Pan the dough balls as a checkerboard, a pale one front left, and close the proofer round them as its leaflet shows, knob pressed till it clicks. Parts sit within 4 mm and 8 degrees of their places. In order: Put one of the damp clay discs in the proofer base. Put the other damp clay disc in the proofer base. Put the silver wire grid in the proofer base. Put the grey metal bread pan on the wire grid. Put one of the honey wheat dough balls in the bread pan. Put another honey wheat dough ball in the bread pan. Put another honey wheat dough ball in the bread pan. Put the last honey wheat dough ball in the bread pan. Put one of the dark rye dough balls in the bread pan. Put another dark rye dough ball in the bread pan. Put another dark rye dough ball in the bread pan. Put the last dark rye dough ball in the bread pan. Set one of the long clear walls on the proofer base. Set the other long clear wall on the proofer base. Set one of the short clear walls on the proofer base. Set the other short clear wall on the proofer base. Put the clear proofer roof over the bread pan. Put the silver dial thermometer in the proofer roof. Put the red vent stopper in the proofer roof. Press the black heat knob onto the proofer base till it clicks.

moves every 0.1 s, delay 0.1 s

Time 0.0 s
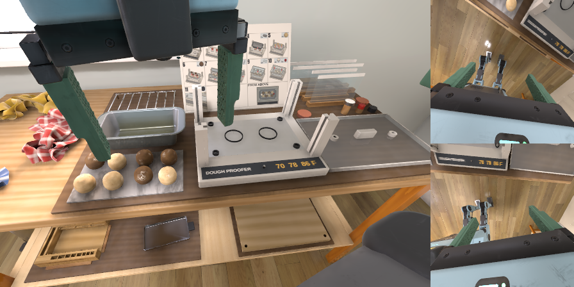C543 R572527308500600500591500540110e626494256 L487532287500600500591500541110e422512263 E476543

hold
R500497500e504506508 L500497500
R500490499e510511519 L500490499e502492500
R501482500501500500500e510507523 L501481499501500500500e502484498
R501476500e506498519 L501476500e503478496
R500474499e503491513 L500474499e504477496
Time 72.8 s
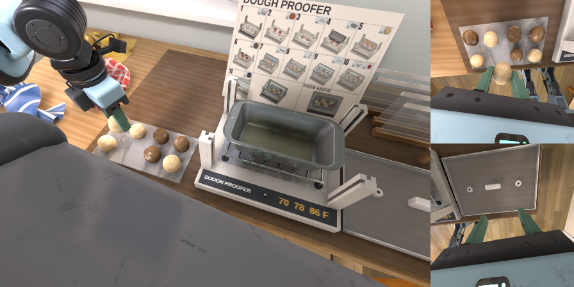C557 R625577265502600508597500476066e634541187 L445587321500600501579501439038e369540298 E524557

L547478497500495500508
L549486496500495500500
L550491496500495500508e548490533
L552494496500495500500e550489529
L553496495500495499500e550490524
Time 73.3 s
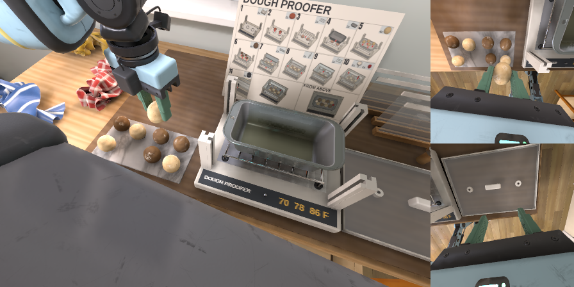C557 R625576265502600508597500476066e634541187 L471577319499600500585501447036e393534318 E524557

L552497496500495499500
L552498496500496499500
L552497496500496500500
L552497496500495500500
L552497496500495499500e552492503
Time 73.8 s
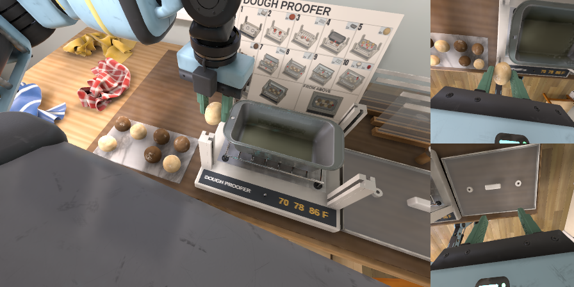C557 R626577265502600508597500476066e634542187 L501576317499600500589501455036e423531329 E524557

L552498496500495499500
L552500496500495499500
L551504496500495499500
L549513496500495499500
L544523497500496499500
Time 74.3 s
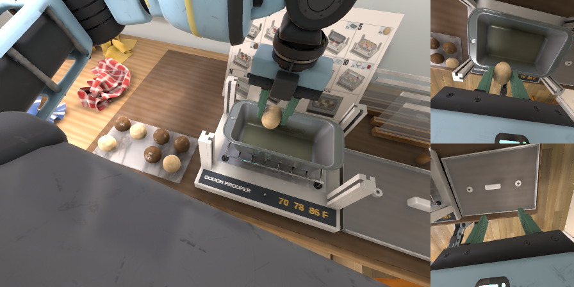C557 R625577265502600508597500476066e634542187 L529577314499600499593500464036e451529328 E524557

L531532498501497500500e529513493
L520536499e519514495
L510529500500499499500
L503519500
L500511501
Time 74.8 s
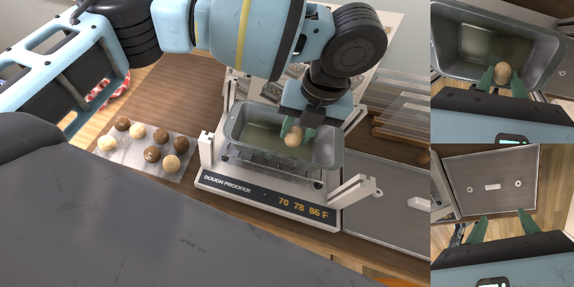C557 R625577265502600508597500476066e634541187 L542592313500600499595500468036e466536325 E524557

hold
hold
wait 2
L500504499
L500508498501501500500
L500514498
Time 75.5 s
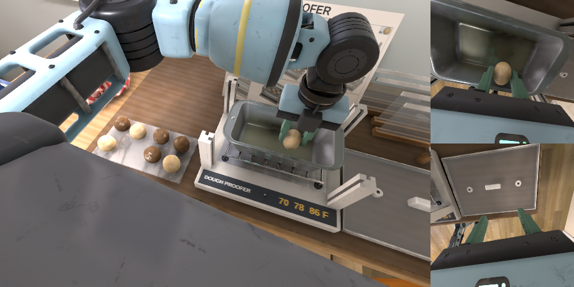C557 R625577265502600508597500476066e634541187 L542595313500600499595500468036e466538325 E524557

L501518499
L500520499
L500518500501500500500
L500513500
L500509499
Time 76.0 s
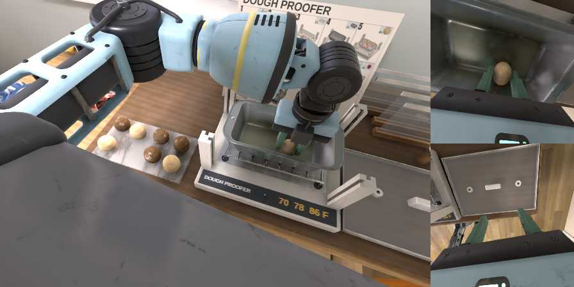C557 R625577265502600508597500476066e634541187 L542603312500600500595500467036e466543325 E524557

hold
L500501500
hold
hold
L500500500500500500510
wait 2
